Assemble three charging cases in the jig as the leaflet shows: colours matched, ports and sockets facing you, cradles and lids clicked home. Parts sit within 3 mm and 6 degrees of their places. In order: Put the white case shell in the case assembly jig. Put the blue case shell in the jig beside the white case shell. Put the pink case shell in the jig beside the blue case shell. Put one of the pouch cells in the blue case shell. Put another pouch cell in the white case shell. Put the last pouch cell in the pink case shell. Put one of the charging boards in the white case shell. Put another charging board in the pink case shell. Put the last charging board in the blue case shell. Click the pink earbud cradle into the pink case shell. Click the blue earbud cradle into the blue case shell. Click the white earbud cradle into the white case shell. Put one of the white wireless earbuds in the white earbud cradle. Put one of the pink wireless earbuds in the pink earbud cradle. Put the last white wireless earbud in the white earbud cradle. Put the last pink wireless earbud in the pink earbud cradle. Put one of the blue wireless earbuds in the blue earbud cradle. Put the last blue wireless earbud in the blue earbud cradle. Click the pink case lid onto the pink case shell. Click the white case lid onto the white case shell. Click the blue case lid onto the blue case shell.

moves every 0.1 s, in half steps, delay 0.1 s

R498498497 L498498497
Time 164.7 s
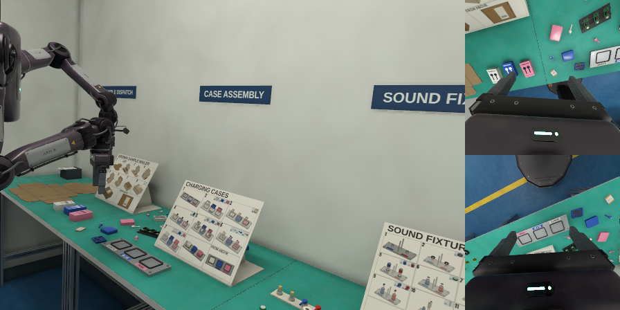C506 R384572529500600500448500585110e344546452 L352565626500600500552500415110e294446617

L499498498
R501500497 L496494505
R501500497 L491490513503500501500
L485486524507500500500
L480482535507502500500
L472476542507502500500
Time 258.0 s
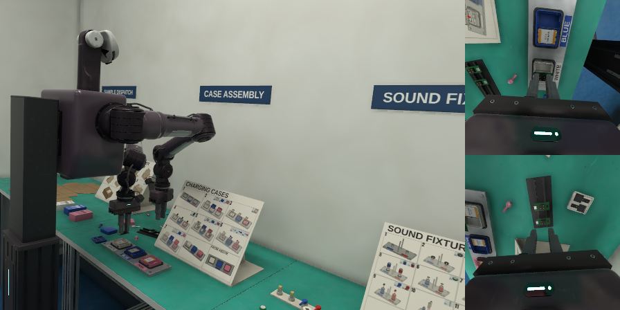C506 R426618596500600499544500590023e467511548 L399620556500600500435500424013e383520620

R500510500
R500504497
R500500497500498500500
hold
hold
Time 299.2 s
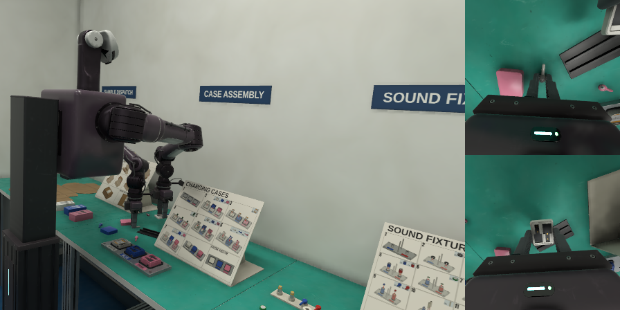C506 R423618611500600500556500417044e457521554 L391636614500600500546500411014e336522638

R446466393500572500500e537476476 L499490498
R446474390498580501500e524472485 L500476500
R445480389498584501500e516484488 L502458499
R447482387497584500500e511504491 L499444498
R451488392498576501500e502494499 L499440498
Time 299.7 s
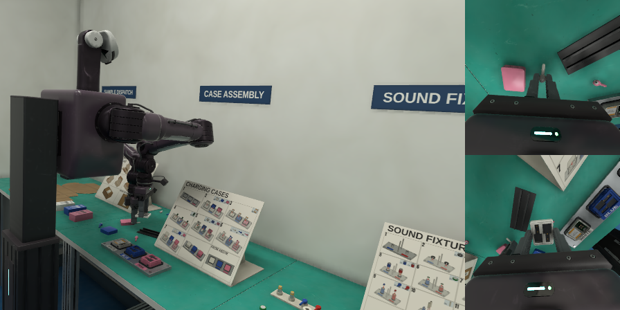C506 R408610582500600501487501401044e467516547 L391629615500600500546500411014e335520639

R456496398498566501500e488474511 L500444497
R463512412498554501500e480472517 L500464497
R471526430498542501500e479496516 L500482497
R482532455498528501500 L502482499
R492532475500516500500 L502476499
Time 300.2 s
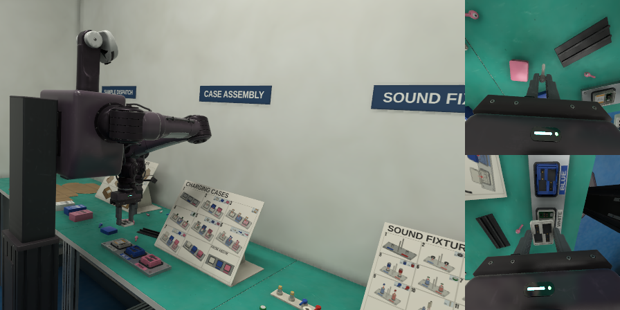C506 R398613558500600500439500421044e464513550 L391619614500600500546500411014e332514639

R496522490500508500500 L502486499
R499512496 L497504497
R499504498 L497514497e506504500
L500518497e511502501
hold
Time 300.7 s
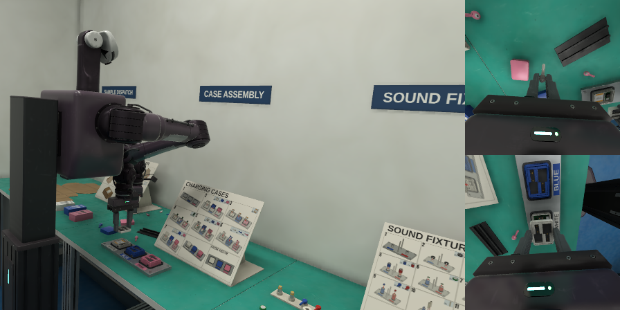C506 R397617557500600500434500424044e463517551 L391619615500600500546500411014e331514639

L500502497
hold
hold
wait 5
R500512500
R498526501
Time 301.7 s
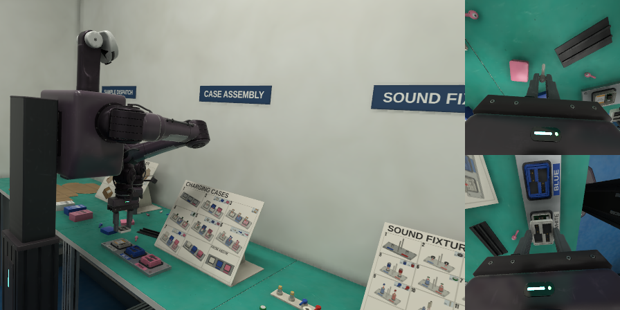C506 R397618557500600500435500424044e463517551 L391620615500600500546500411014e332514639

R498534501
R497536503500502500500
R497534500
R499526498
R500518497
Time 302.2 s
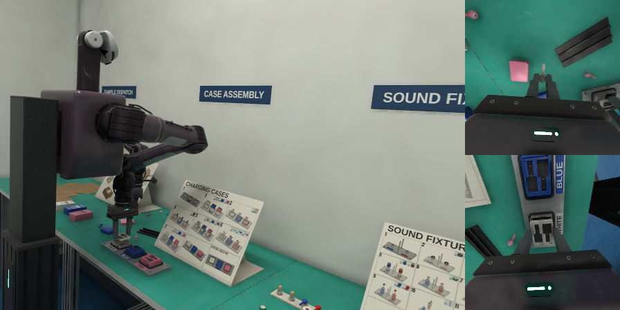C506 R396627558500600499434500425044e461523551 L391620615500600500546500411014e332514639

R500514497
R500514497
R500518497
R500522497
R500528497
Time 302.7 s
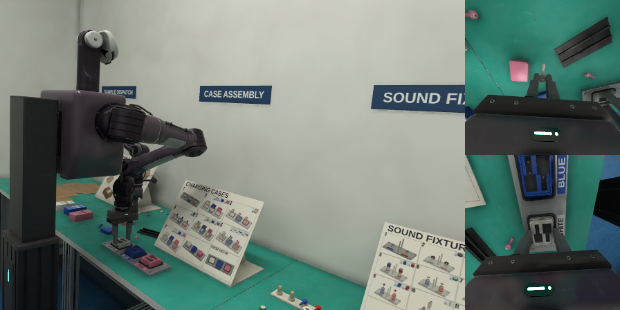C506 R396630558500600500434500425044e460526551 L391620614500600500546500411014e332514639

R502528496500500500500
R502524496
R502510496
R502492496e503490500
R502478496e504480502
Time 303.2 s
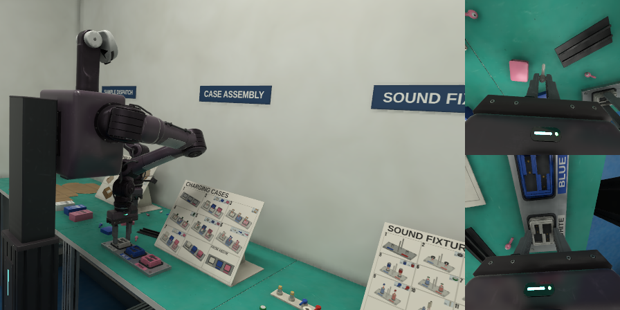C506 R396631558500600500434500425044e461526551 L391620614500600500546500411014e332514639

R500470497
R499480496
hold
R499498498
hold
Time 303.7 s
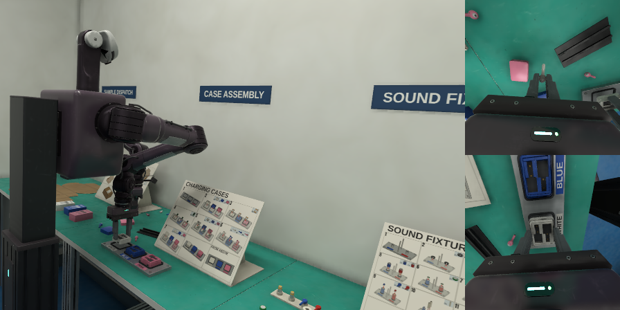C506 R396626557500600500434500425044e461523551 L391620614500600500546500411014e332514639

hold
hold
hold
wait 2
R499510498
R500518497
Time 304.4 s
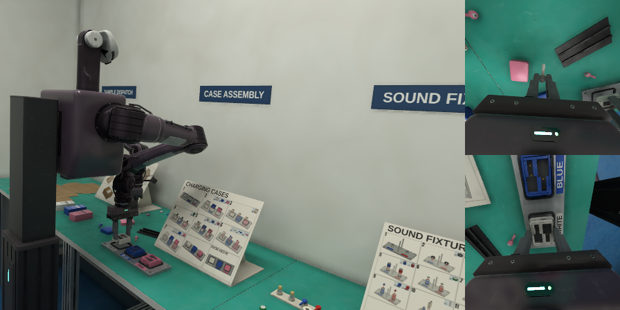C506 R396626558500600500434500425044e461523551 L391620615500600500546500411014e332514639

R500516497
R502512499
R500508497
R500504497500500500510
R499500498500500500509
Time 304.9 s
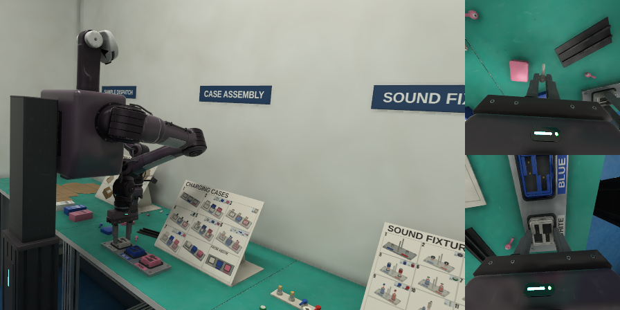C506 R396630558500600500434500425044e460525551 L391620615500600500546500411014e332514639

hold
hold
R500500497
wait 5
R500498497
R500488497 L501496489500504500500
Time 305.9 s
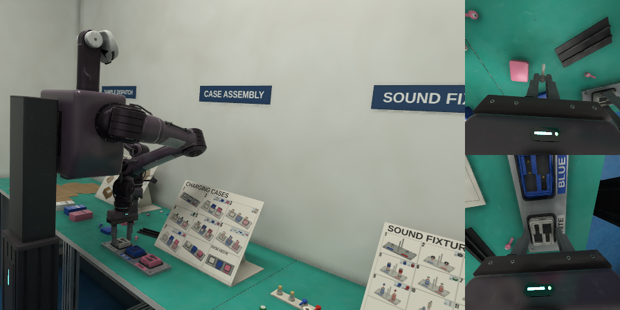C506 R396631558500600500434500425053e460525551 L391620615500600500546500411014e332514639

R503478497500500500473 L502494477500508500500
R509462492 L504492459500516500500
R521450484 L507490441500528500500
R546454468e549458468 L508486418500546500500
R573466452e569456445 L509484401500560500500
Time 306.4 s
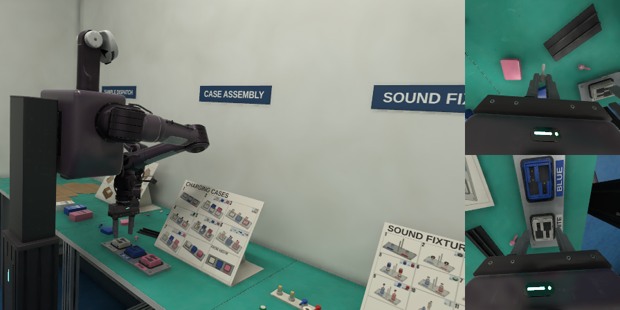C506 R399623556500600500434500425052e464520550 L392618606500600500534500406014e336514639

R589478441e580462422 L511486394500572500500
R598488436e583466401 L512488392500578500500
R601492433e579466381 L510486390500578500500
R602494432e570466362 L509486394500572500500
R600496432e556466342 L506494410500556500500
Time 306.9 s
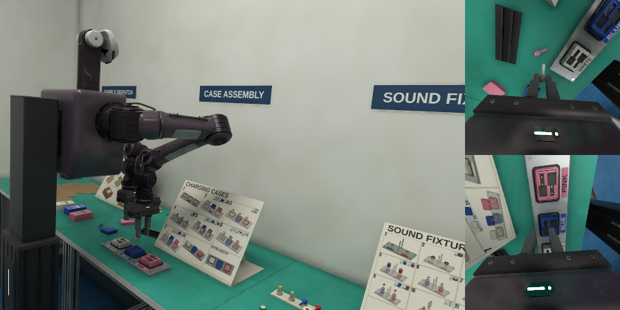C506 R423617541500600500434500425026e485510526 L395615578500600500466500406014e361514634

R599496434e537468330 L503504428500540500500
R598494436e515474325 L502516456499524498500
R595492438e491490319 L500522479499514498500
R589492444e468518321 L498518494
R585492445e446536332 L497510500500502500500
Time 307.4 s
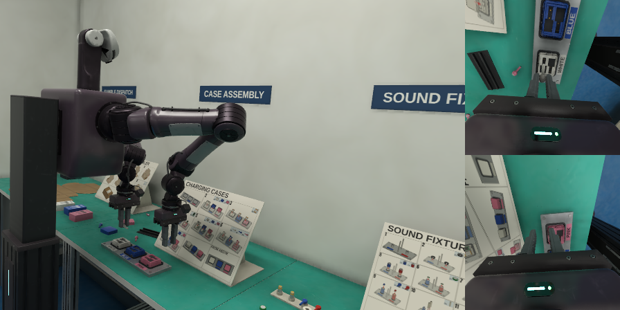C506 R452615523500600500434500425026e492503478 L397617561500600500435500424014e377518625

R583494443e430550354 L498504501
R586496441e424554380 L497502500
R583502443e440534419
R568514456e467508462 Le501498502
R545522469e492496491
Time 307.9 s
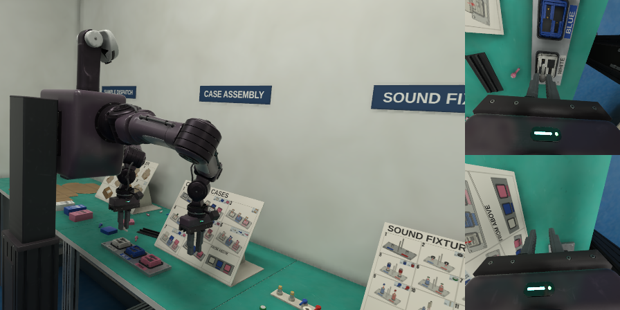C506 R476615508500600501434500425026e474515440 L397618561500600500435500424014e377519625

R519520486e504494502
R506514498e507496505
Re505498503
hold
hold
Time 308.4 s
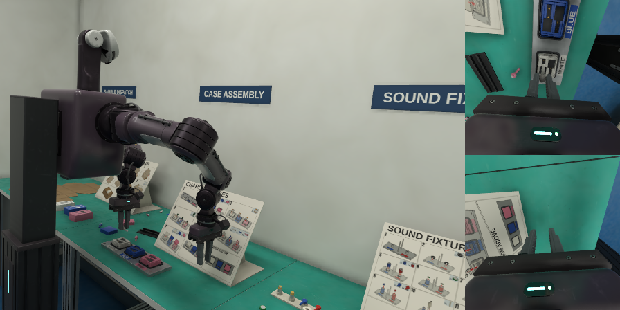C506 R482620503500600500434500425026e474514439 L397619561500600500435500424014e377519625

hold
hold
hold
R495498504 L496500501
hold
L496500501
